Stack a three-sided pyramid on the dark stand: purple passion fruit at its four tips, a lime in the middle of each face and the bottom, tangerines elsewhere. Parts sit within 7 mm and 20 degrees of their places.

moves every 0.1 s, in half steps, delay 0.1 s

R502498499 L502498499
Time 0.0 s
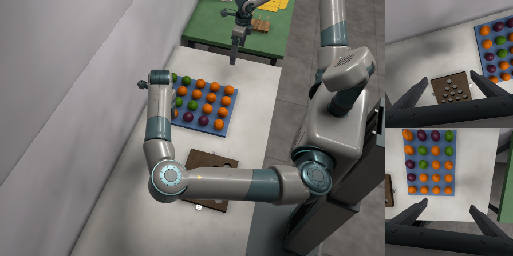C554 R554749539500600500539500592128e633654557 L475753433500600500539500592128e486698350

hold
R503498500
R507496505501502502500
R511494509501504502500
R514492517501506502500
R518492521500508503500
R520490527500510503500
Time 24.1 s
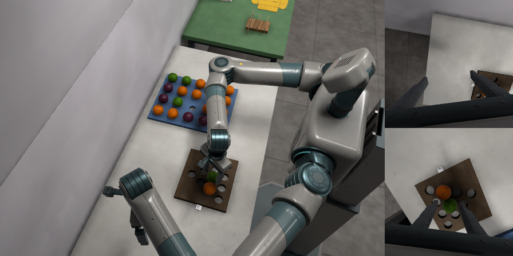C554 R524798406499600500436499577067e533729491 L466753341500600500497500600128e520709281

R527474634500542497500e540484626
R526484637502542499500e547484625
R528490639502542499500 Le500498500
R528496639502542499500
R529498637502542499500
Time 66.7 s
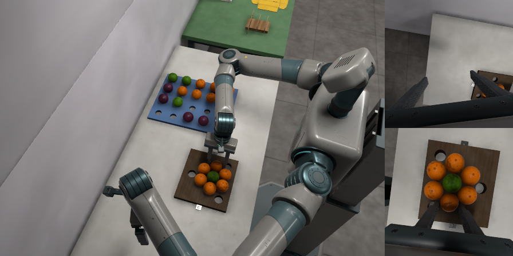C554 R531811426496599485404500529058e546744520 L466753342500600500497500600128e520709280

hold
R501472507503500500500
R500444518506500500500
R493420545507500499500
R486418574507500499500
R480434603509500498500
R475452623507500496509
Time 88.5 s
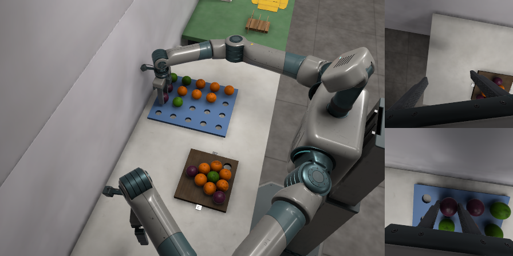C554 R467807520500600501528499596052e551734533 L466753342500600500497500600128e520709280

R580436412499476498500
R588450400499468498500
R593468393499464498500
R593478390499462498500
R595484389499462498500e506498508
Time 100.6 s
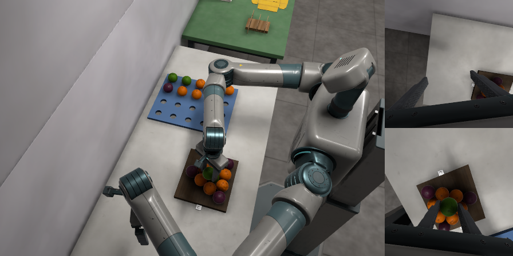C554 R520792405500600501431499572052e532730489 L466753341500600500497500600128e520709281

hold
R503510500
R503532500
R503546500
R504546502
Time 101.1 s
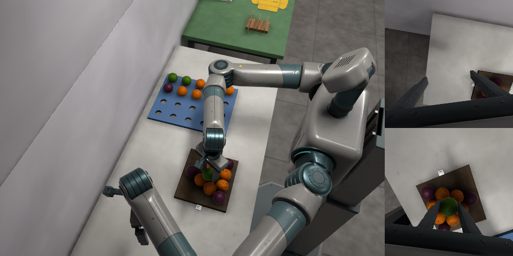C554 R520794405500600500431500572052e532731489 L466753341500600500497500600128e520709280

R503530500498500501500
hold
hold
hold
hold
R501500502500502500515
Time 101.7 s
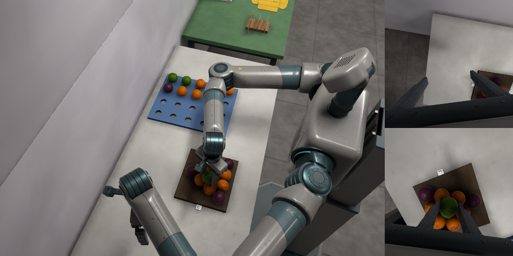C554 R521800405499600500431500572052e533735489 L466753342500600500497500600128e520709280

hold
hold
R504498502500500500500
hold
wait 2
R501468507
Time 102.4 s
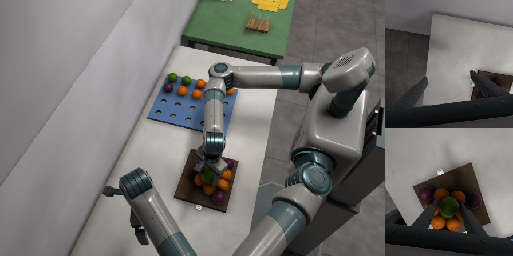C554 R521801405500600500431500573067e533735489 L466753342500600500497500600128e520709280

R500438518
R493412548
R489408580
R484420612
R481440633
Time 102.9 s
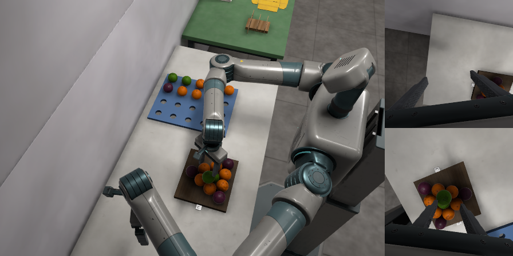C554 R519788413499600500431500573067e533729495 L466753341500600500497500600128e520709281

R479460643e541470620
R477476647
R478486649
R478494649
R478500651
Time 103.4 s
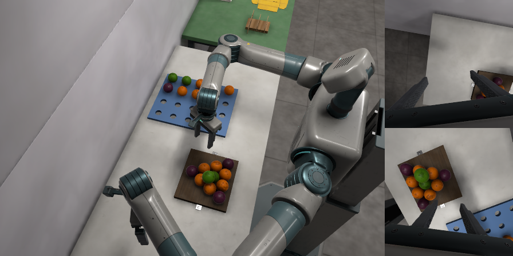C554 R514781442499600499431500573067e542723519 L466753342500600500497500600128e520709281

R478504651
R478508651
R477510650
R477514650
R477516650
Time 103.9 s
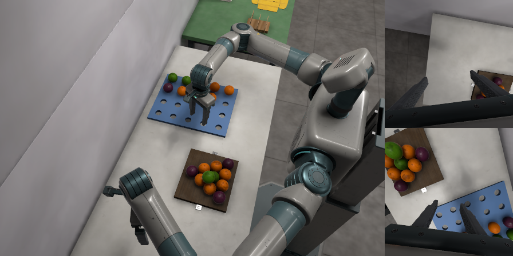C554 R510782469500600499431500573067e556724541 L466753342500600500497500600128e520709280

R477518650e567502564
R477518650
R477518650
R478520649
R480522650
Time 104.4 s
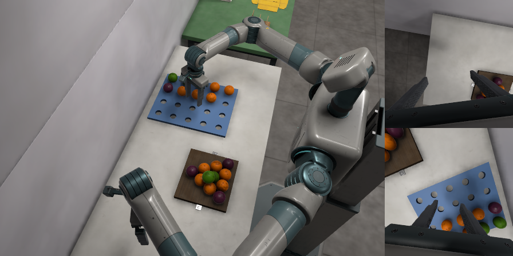C554 R504786502500600499431500573067e570725554 L466753342500600500497500600128e520709280

R478524649
R478526649
R477528647
R478530649e522506513
R479534643e511504507
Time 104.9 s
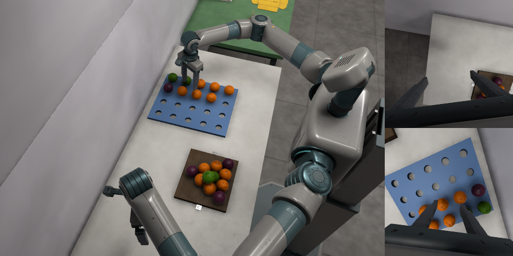C554 R499791529500600499431501573067e579727560 L466753342500600500497500600128e520709280

R482540625
R486542598
R490532560
R496518529
hold
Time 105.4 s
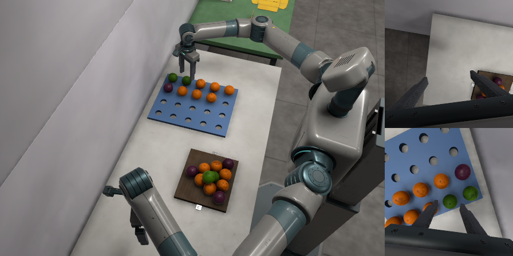C554 R495800554500600499431501573067e581729561 L466753342500600500497500600128e520709280

hold
hold
hold
hold
R500530500500498500500
R500560500500498500497
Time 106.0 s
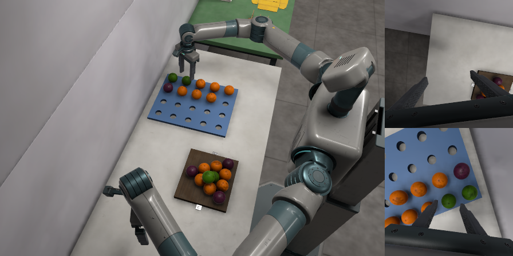C554 R495800554500600500431500573067e581729561 L466753342500600500497500600128e520709280

R502574499
R503562500500500500497
R503536500501500502500
R503516500
hold
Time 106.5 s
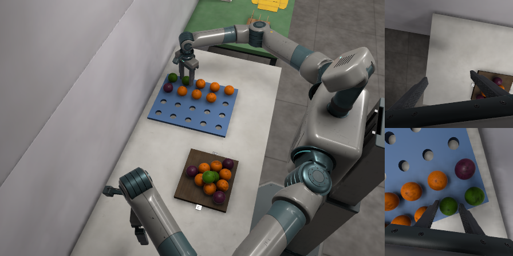C554 R495812554500600500431500572061e580735560 L466753342500600500497500600128e520709280

R502498499500500500497
R503498500500500500496
R503498500500500500497
hold
R501498502500500500497
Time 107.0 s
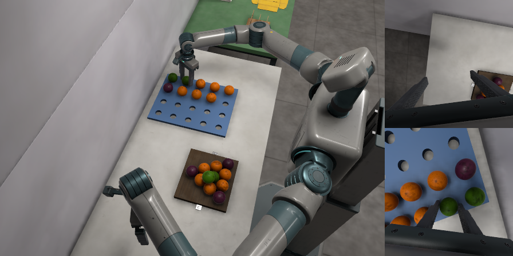C554 R495812554500600500431500572055e580736560 L466753342500600500497500600128e520709280

hold
hold
hold
R505470491500500500497
R508442478500500500496
R516418447500500500508e505460509
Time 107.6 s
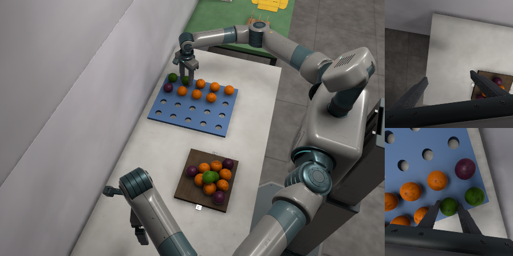C554 R495811554500600500431500572052e580735560 L466753342500600500497500600128e520709280

R526414418
R535426390500500500500
R537440373
R539454363
R539464360
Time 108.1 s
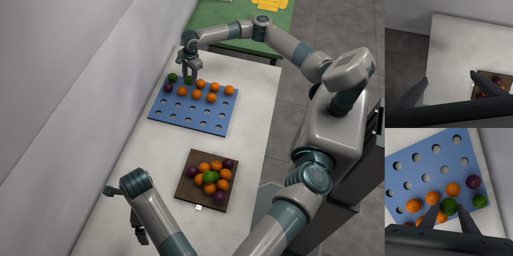C554 R499796538499600501431498572051e582729562 L466753342500600500497500600128e520709280

R541474356
R541480356e465498477
R541484356e457498471
R541486356e448496463
R543488355
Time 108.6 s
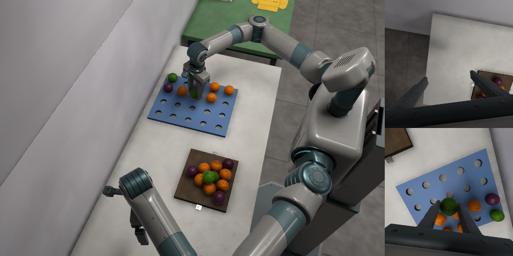C554 R507791509499600501431498572052e576727559 L466753342500600500497500600128e520709280

R543488355
R541490356
R542492357
R542494357
R541494356
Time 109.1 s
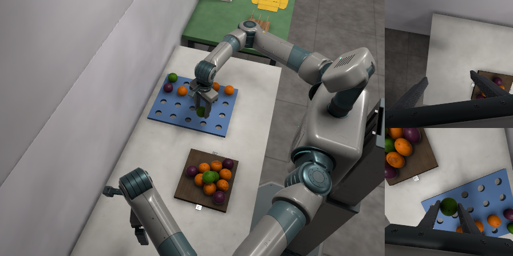C554 R515789480500600501431499572052e564728549 L466753342500600500497500600128e520709280

R540496357
R540496357
R542498357
R542498357e431500393
R542500357e435502385
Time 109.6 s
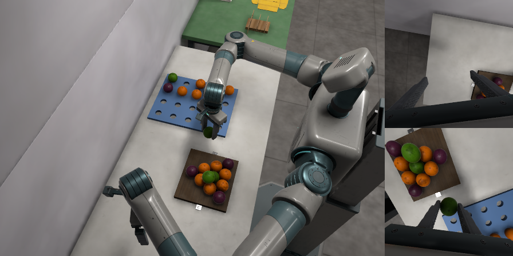C554 R521788454500600501431499572052e549729530 L466753342500600500497500600128e520709280

R541502359
R541504359
R541508362
R537514375
R532518398
